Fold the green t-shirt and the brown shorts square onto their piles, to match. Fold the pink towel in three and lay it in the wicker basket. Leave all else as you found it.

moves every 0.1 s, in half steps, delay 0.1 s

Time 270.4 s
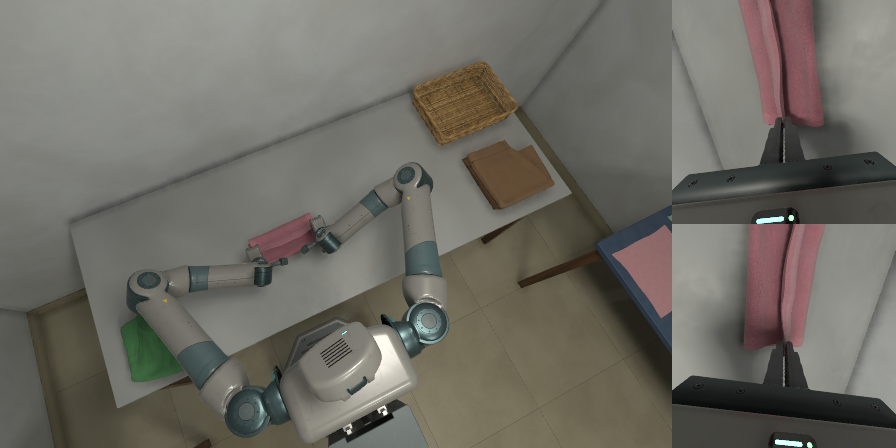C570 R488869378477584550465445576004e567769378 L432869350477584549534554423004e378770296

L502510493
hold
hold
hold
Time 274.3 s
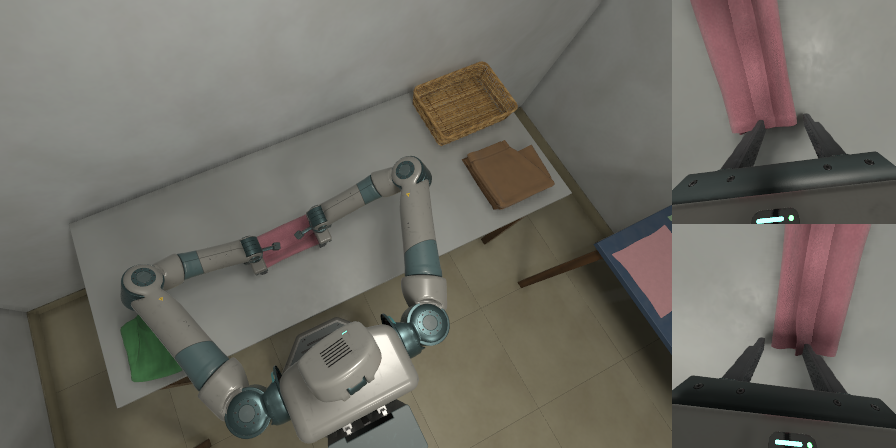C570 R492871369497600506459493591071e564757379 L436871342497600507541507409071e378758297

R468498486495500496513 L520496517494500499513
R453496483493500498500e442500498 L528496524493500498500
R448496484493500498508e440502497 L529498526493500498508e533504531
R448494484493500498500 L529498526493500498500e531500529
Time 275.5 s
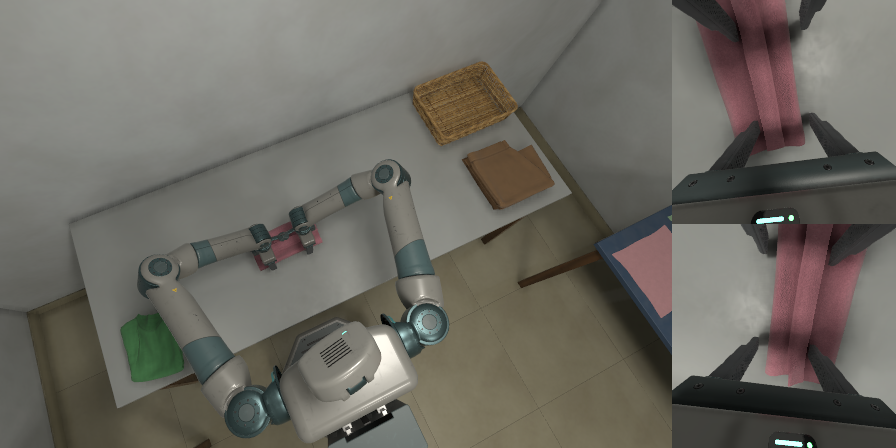C570 R478874365500600500459500591092e549760378 L443874349500600500541500409092e386761305

hold
hold
L502498499
hold
hold
L502498499
hold
L503498498
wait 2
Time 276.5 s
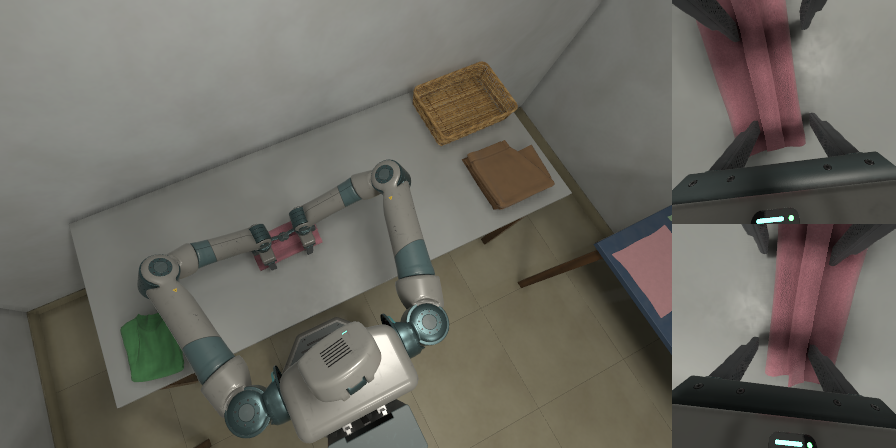C570 R478874365500600500459500591092e549760378 L444874349500600501541501409092e386761305

hold
R500504497 L502502496
R501508494 L502508493
R502508493 L503508490
R504504492 L505504489
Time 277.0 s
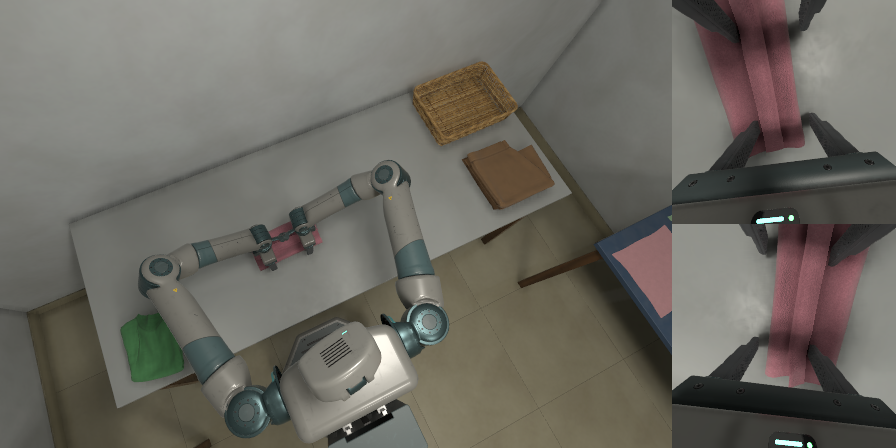C570 R478875365500600500459500591092e549761378 L444875349500600501541501409092e386762305

R504500492
R504498492 L505498489
R505498489 L503498490
R505496489 L505496489
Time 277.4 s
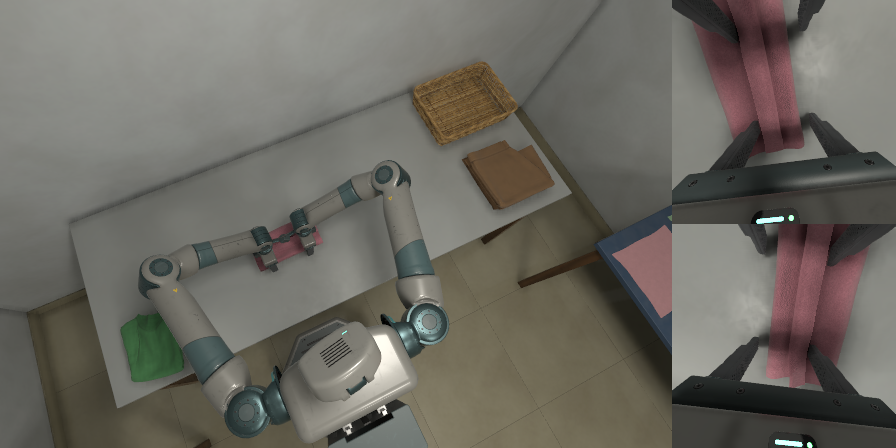C570 R479875364500600501459499591092e549761378 L444875347500600501541501409092e386762305

R506494488 L505494489
R506492488 L506492488
R506490488 L506490488
R506488488 L506488488
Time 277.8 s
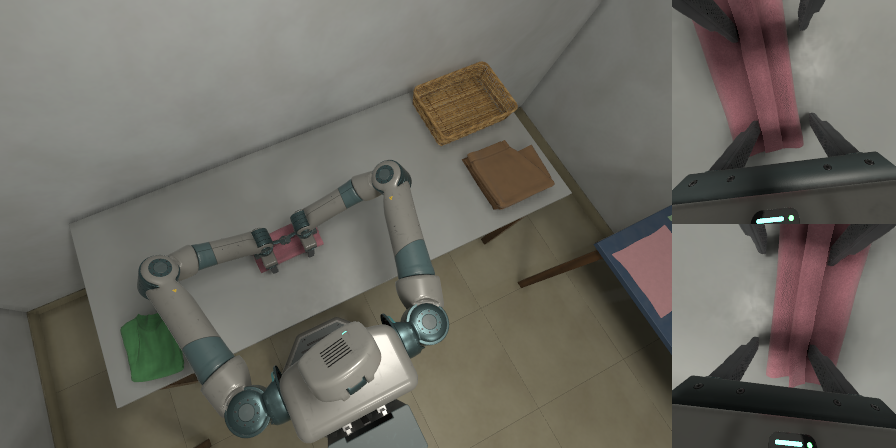C570 R480874362500600500459499591092e550761378 L445874346500600501541501409092e386762304

R506488488 L505488489
R506488488 L506486488
R505488486 L508486487
R505486486 L507486485
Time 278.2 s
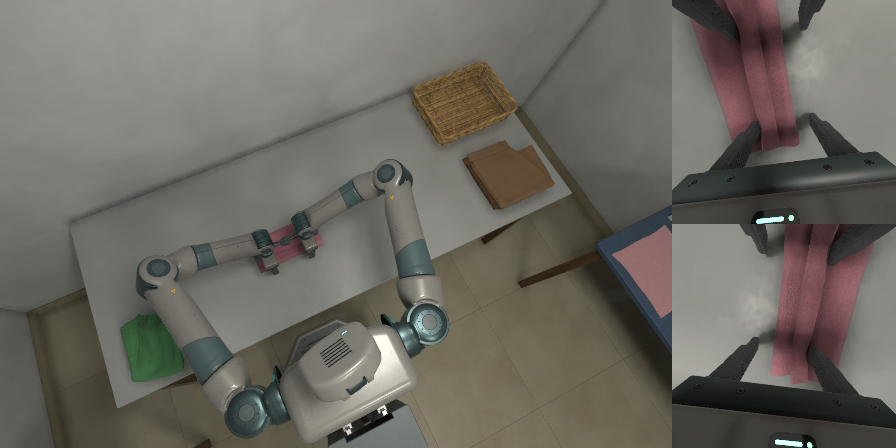C570 R481872360500600500459499591092e550759378 L446872344500600501541501409092e385760304

R507486485 L507488485
R508486484 L505488484
R509488481 L509488481
R509490481 L509490481
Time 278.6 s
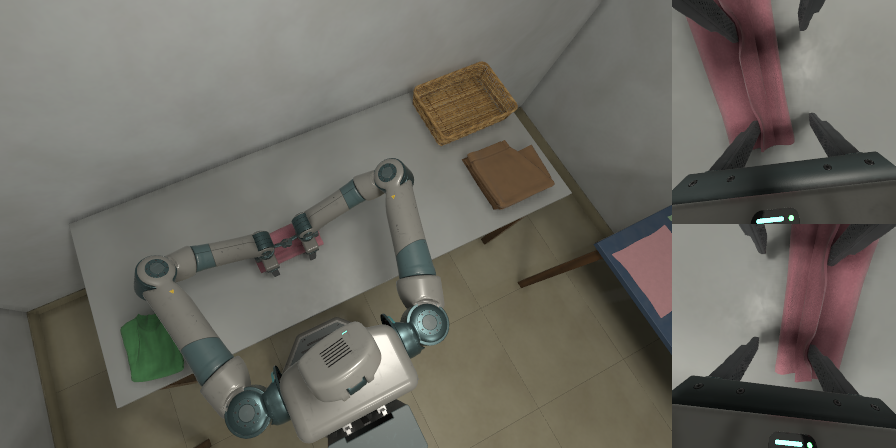C570 R481871358500600500459499591092e551759378 L447871342500600501541501409092e384760304

R509492478 L511492477
R509492478 L509494478
R509494478 L509494478e501492502
R509496478e497498500 L510496480
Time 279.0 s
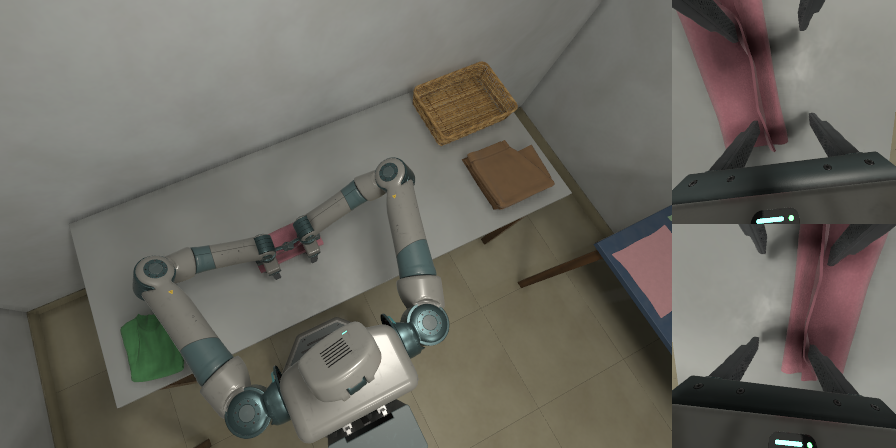C570 R483869355500600500459499591092e552758378 L448869339500600501541501409092e384759303

R509498481e497498500 L509498481
R509500481e497500500 L509498481
R507500485e497502500
hold
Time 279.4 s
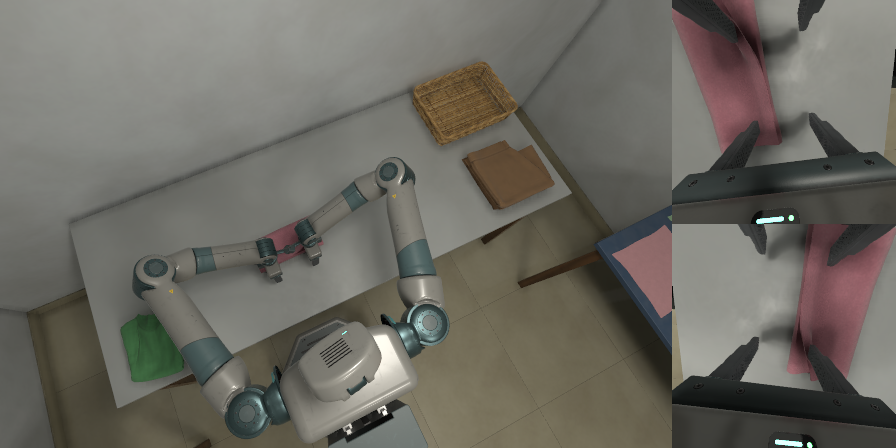C570 R484869352500600500459499591092e552757378 L450869335500600501541501409092e384758304

R502498496
hold
hold
R490492527 L496500505500500500494
R481488551 L489500513500500500488
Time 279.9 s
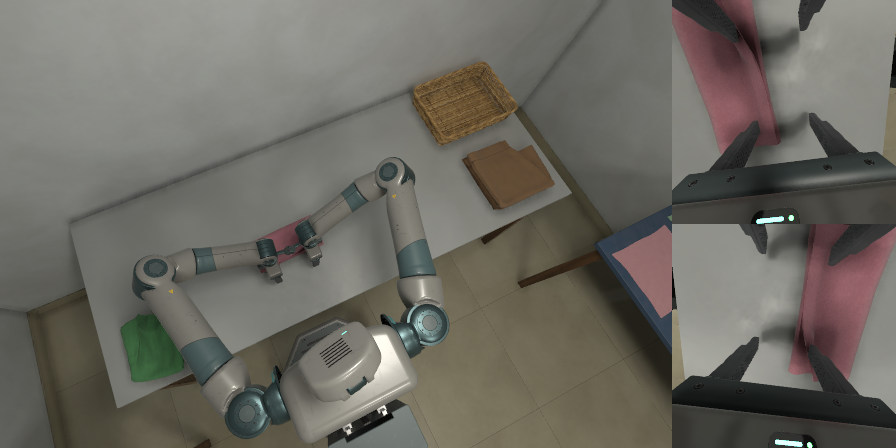C570 R484869352500600500459500591092e552757378 L450869335500600501541501409086e384758303

R482490563 L485500521
R493498558 L484500522500500500495
R503504548 L484500522
R509506543 L484500522500500500494
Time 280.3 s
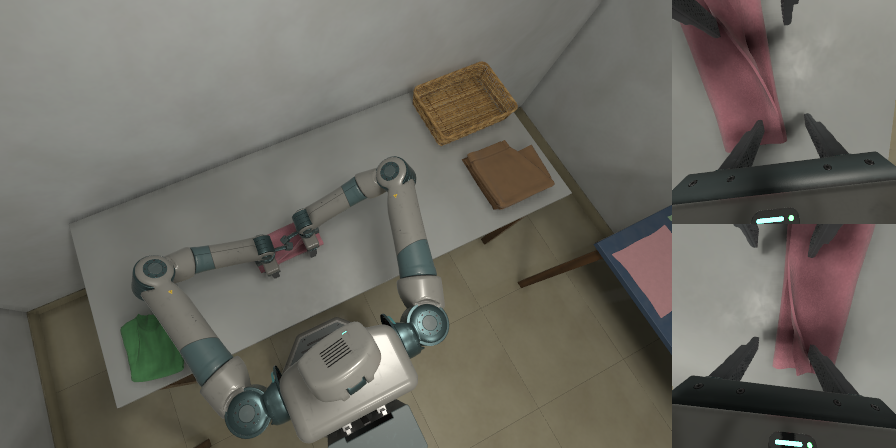C570 R482869362500600500459500591092e553757378 L447870339500600500541500409075e384758303

R520510535 L484500522
R532514526e524504502 L484500522500498500494
R543518521 L484500522
R545516517 L484500522500500500495
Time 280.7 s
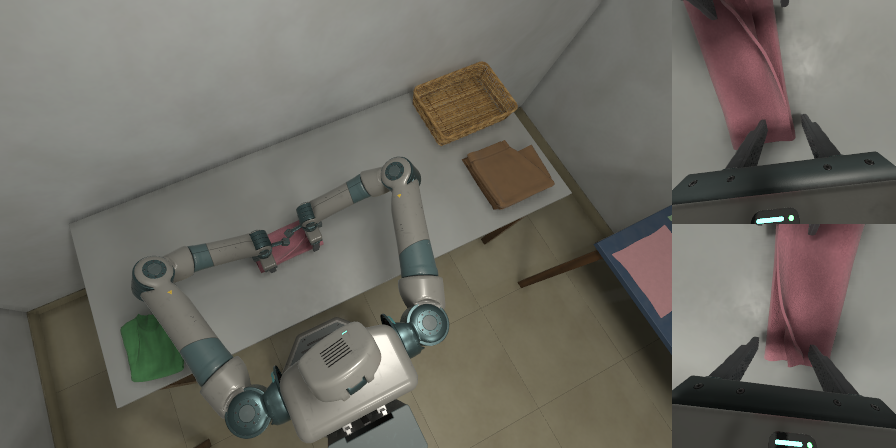C570 R486871368500600500459500591092e557757379 L444870343500600500542500409063e383759303

R538510502 L484498522
R528504484 L485500521
R523500471 L491500514
R518498464
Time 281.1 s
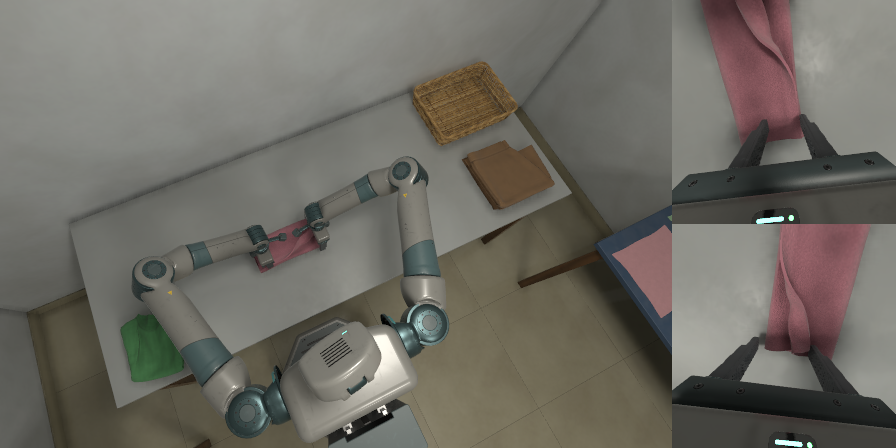C570 R492873368499600500459500591092e562758379 L442870347500600500541500409058e383759303

R517498465
R516498468
R516500471
R514500472
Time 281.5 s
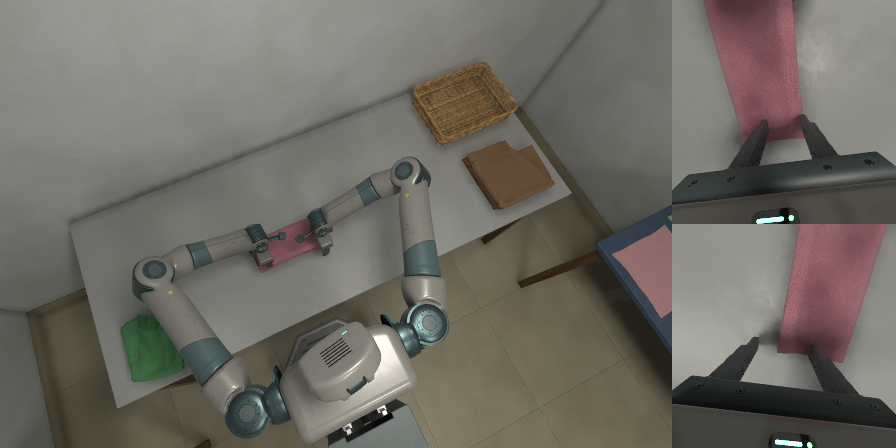C570 R494872362500600501459499591092e563758379 L442870347500600500541500409058e383759303

R513500473
R511500475
R509502476
R509504478
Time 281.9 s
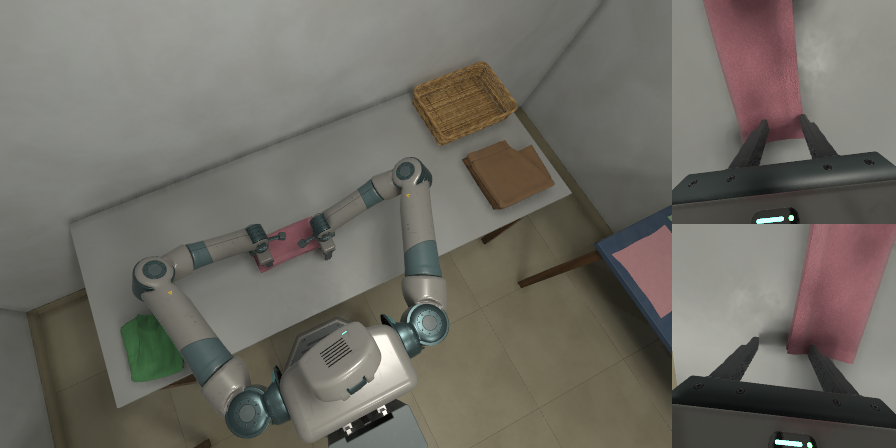C570 R497873358500600500459499591092e565759379 L442870347500600500541500409058e383759303

R508506484 L499498498
R505510489
R501512494
R500512497500500500494
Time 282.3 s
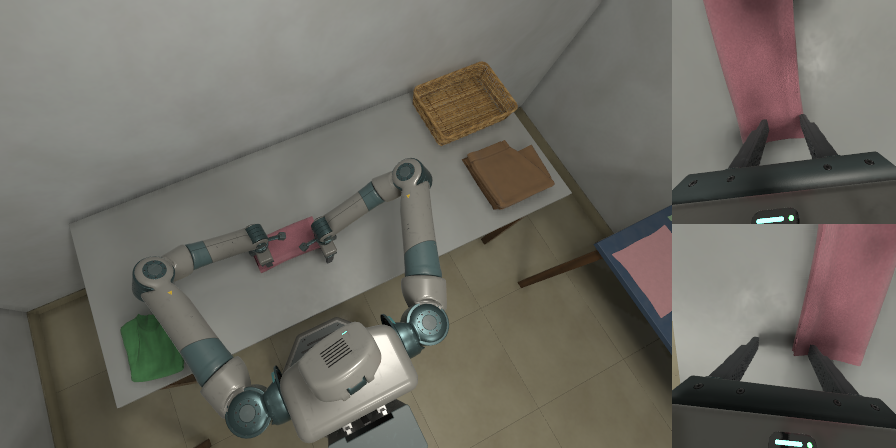C570 R498875356500600500459500591092e565760379 L441870347500600500541500409058e383759303

R497498500e490494500
R494482502500500500490
R491470504
R488468507500500500492
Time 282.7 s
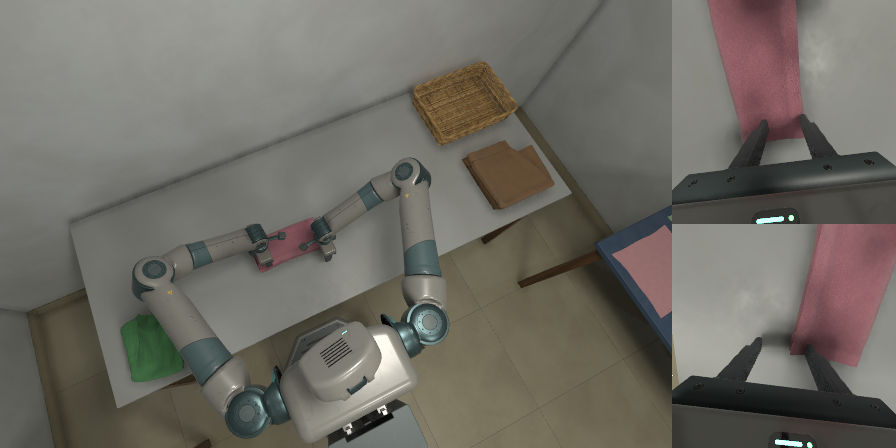C570 R497873356500600500459499591081e564758379 L441870347500600500541500409058e383759303

R477476517
R465486526500500500493
R456496535
R451498538500500500493
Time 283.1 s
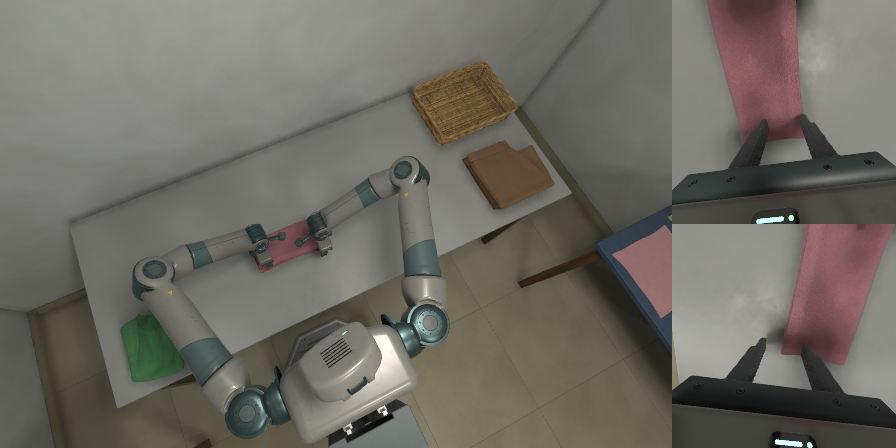C570 R493870360500600500459500591066e562757379 L441870347500600500541500409058e383759303

R452498540
R456498538
R469498525
hold
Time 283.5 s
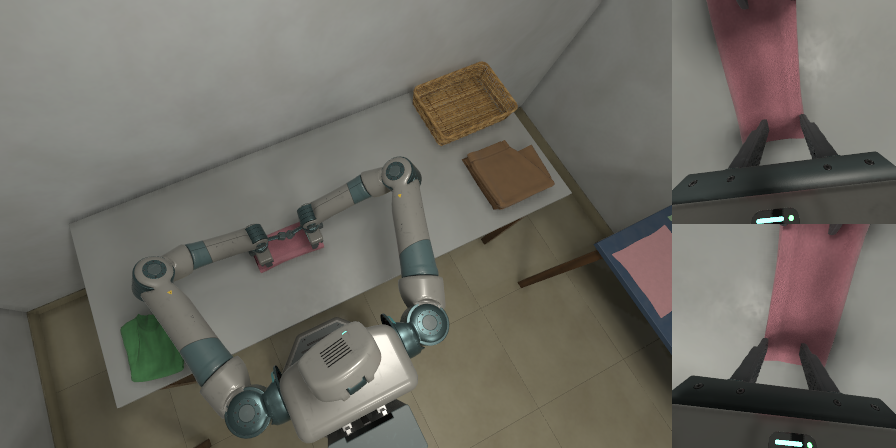C570 R484870367500600500459500591059e556758378 L441870347500600500541500409058e383759303

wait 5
L500498497
hold
hold
R505512486 L499512496
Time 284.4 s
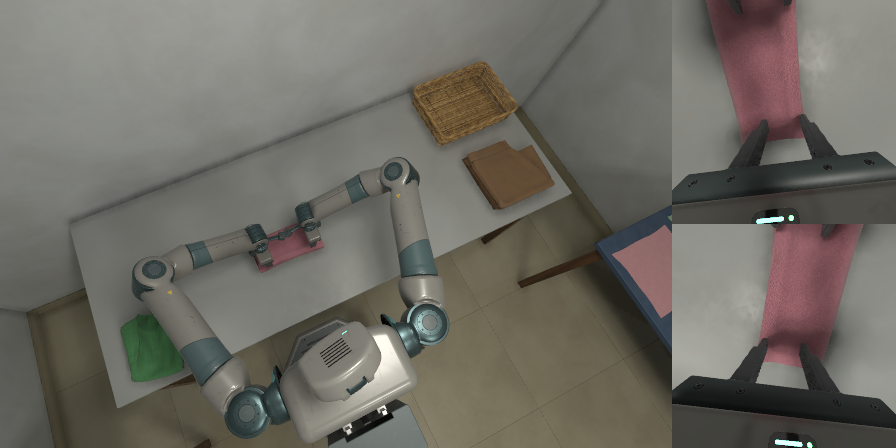C570 R483870367500600500459500591059e555758378 L441870347500600500541500409058e383759303

R508524477e492516499 L499524496
R508528477e489520498 L499530496
R505522486e492514499 L500524497
R502518493 L500518500
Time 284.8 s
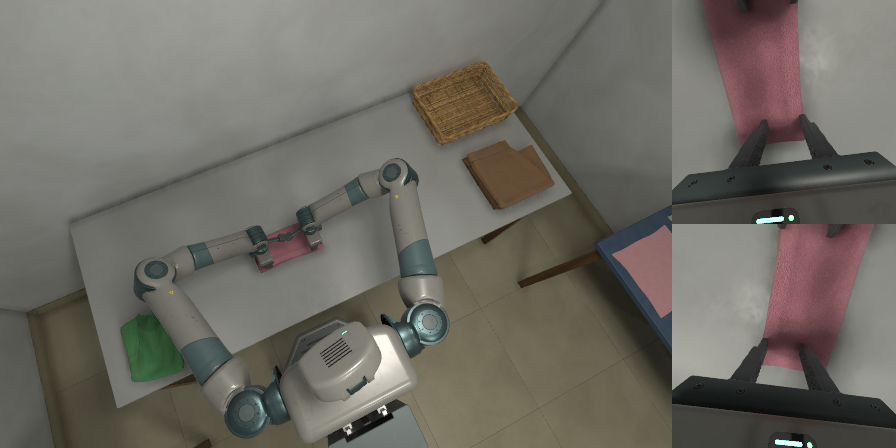C570 R484874365500600500459500591058e554760378 L441875347500600500541500409058e384762303

R500516497500500500493 L500514500501500502490
R500512503 L500510503501500502490
R498508507500500500490 L496506505500500500490
R497504510 L496506508500500500495
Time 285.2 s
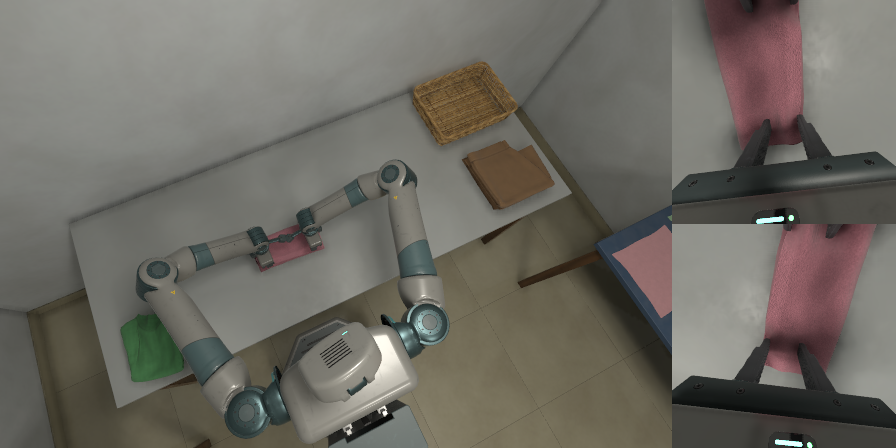C570 R484876365500600500459500591047e554761378 L441876347500600500541501409049e384763303

R497504510500500500490 L494504509500500500490
R495504511500500500490 L496504508
R497504510500500500493 L496504508500500500490
R497504510 L496504508500500500490
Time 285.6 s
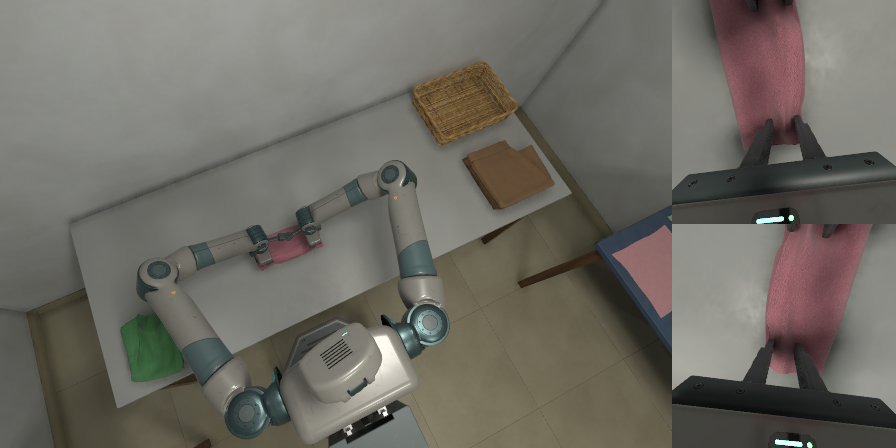C570 R483876366500600500459500591031e554761378 L440876349500600500541501409030e385763303

R497504510500500500493 L495506506500500500496
R497504510 L495504506
R497504510500500500493 L495504506500500500490
R497506510 L495504506500500500490
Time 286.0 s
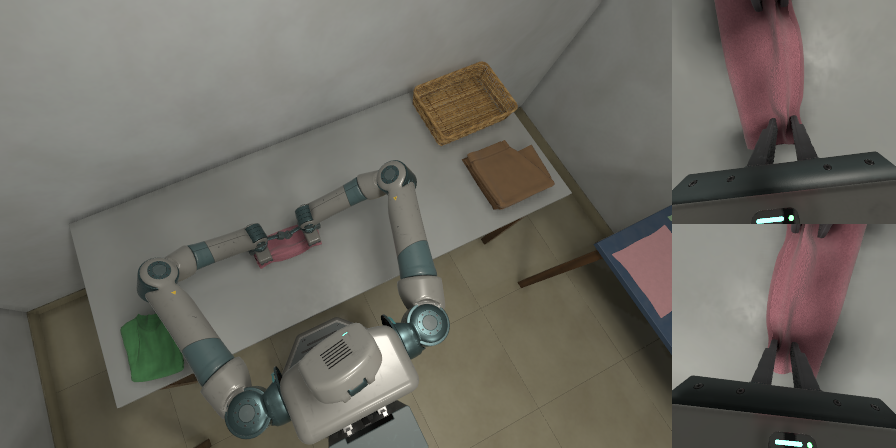C570 R483876368499600500459500591020e553762378 L440876350500600501541501409019e385763303

R499506508502500499490 L495506506500500500493
R500504507502500499490
R501504504502500499493 L497506502498500501492
R501506504500500500493 L498506501498500501492
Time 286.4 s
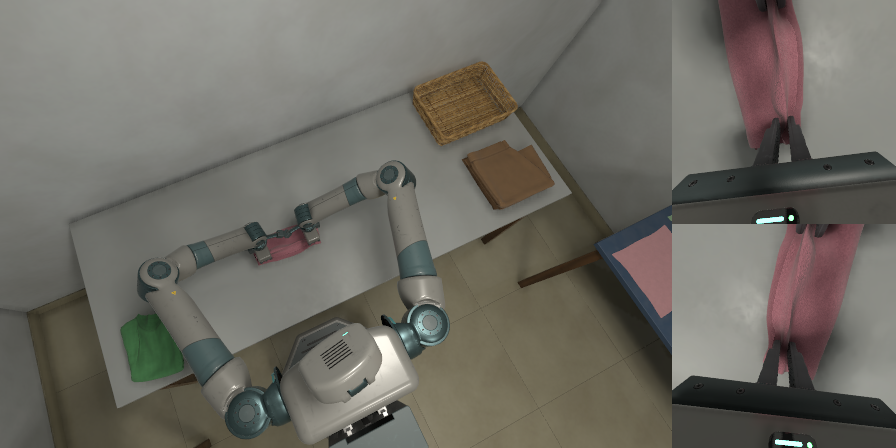C570 R482876369500600500459500591013e553762378 L439876352500600500541500409013e385763304

R501506504500500500493 L497506500498500501494
R502506503500500500493 L499506498500500500494
R502506503500500500494 L499506498501500502494
hold
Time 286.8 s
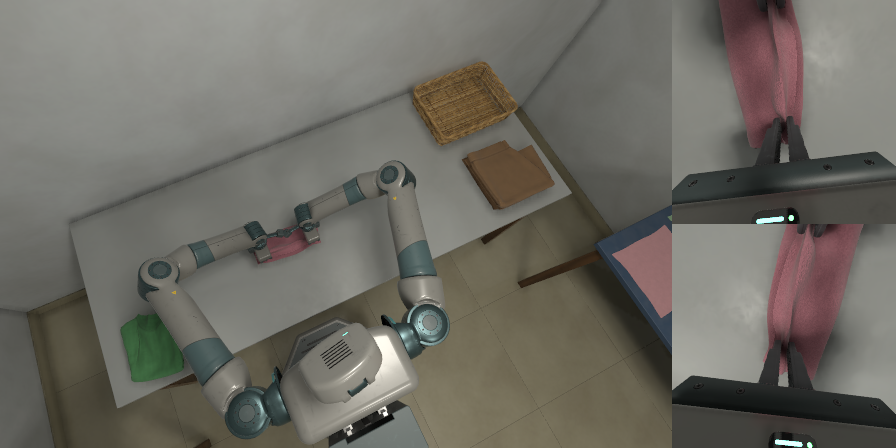C570 R482876369500600500458500591013e553762378 L439876352500600500541500409012e385764304

hold
hold
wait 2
R501488502 L499490498e502490503
R502472503 L498474501e502480503
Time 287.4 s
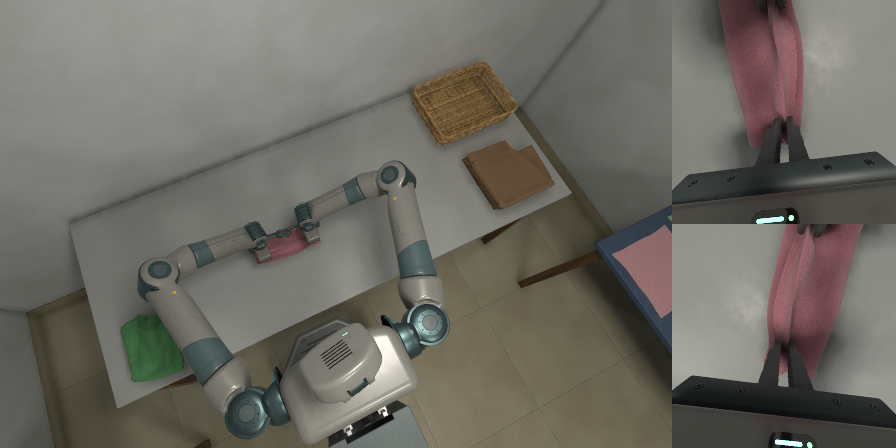C570 R482876369499600500458500591013e553762378 L439876352500600501541501409012e385763304

R502458503 L498460501e497468500
R502448503 L501450502
R503438508506500501500 L505438504503500500500
R505426516510500503500e513448501 L508426511507500502500
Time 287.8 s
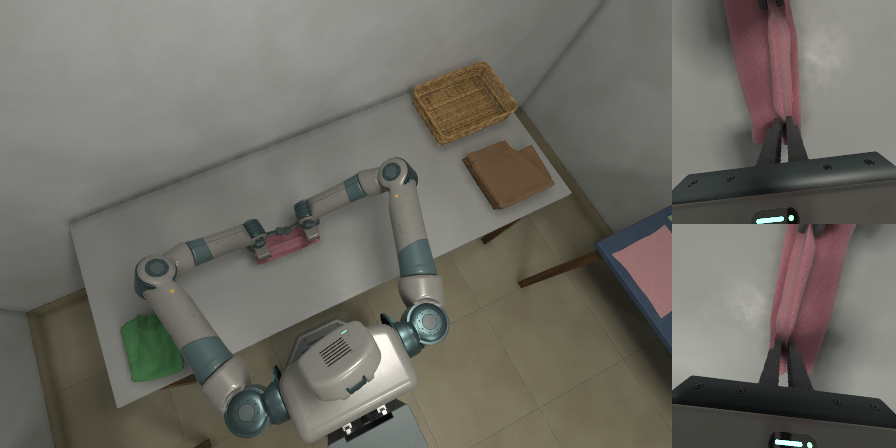C570 R482871370500600500458500591012e554758378 L439871353500600501541501409010e384759304

R507420522511500505500 L509420518508500504500
R507418527511500505500 L510418520509500506500
R507418527511500505500 L511418522509500506500
R507418527511500505500 L509418523512500506500
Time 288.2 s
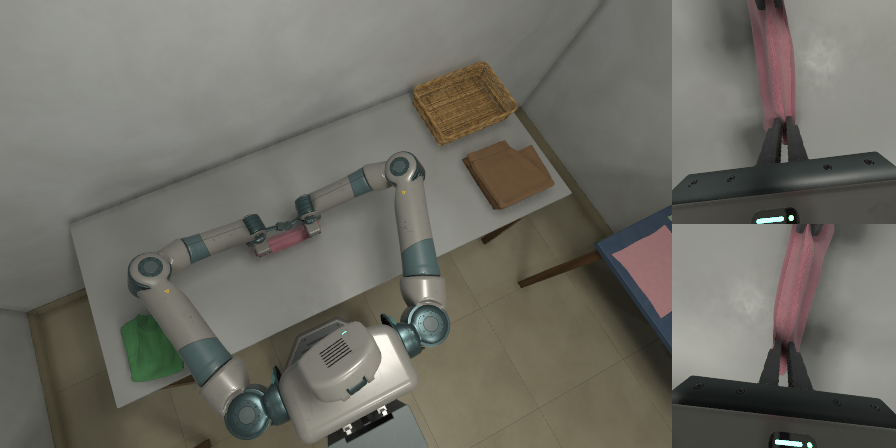C570 R483858373497600505459494591012e559749378 L440858355498600505541505409010e384750303

R507418527511500505500e525450494 L508418521512500506500
R506418528511500505500e527448493 L509418523512500506500e512448499
R506418532511500505500e527450490 L510418527511500505500e514450502
R508418541511500505500e530454490 L510420535511500505500e518450504
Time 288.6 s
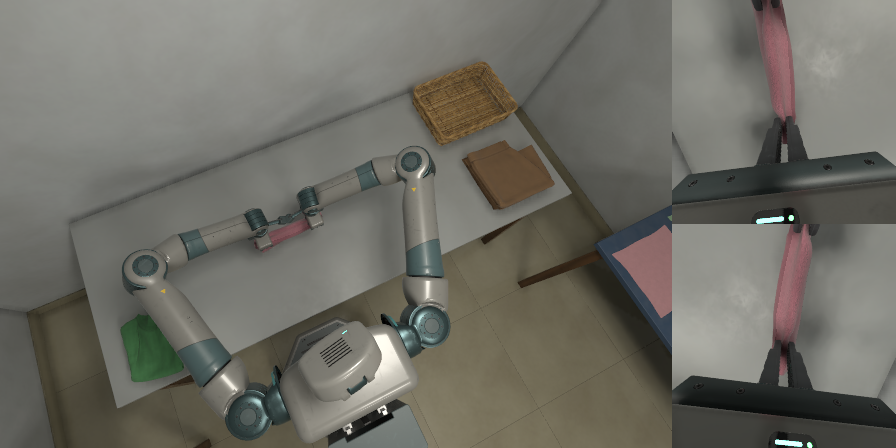C570 R484843379494599512459487590012e565737377 L442843360494599512541513410010e386739303

R510420547512500506500e533458491 L511420542512500506500e521454505
R510422550514500505500 L512420546515500507500e522456506
R510420550515500507500 L510420547515500507500e525458507
R509424546514500505500 L509424543514500505500e521462505
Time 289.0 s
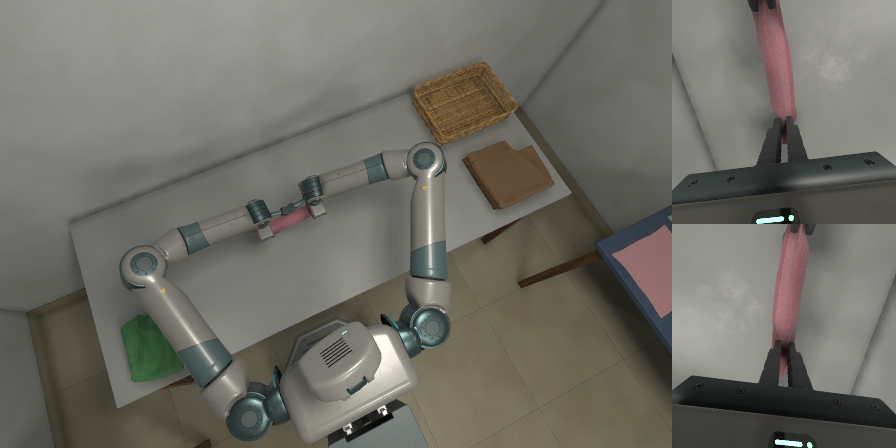C570 R486831386491598518459480589012e570731376 L444831366492598518541520411010e388732304

R506446532 L507446530
L503470515505500504500
R501490504503502500500
L499498498
